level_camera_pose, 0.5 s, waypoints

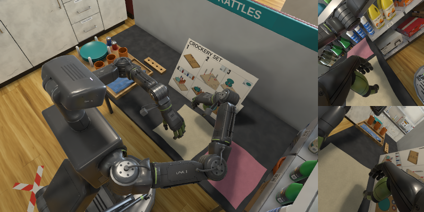R 207 864 572, -2 100 -1, -66 -1 75, 47, tips 15 16 124, 21 78 125, 4 78 125, -13 78 122, -28 80 110. L 56 864 445, 0 100 -1, -68 0 74, 46, tips 15 -16 124, 21 -77 125, 4 -78 125, -13 -79 121, -28 -80 110. Base. Camera 1753, 0 82 57, 100 0 0
R552716393498600499434499575047t500500500i500500500m500500500r500500500l500500500 L514716361500600499432500574046t500500500i500500500m500500500r500500500l500500500 B500500500

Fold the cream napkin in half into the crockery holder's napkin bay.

R551716394498600500434499575045m500499500 L514716362500600499432501574046t500501500m500500499 B501483500
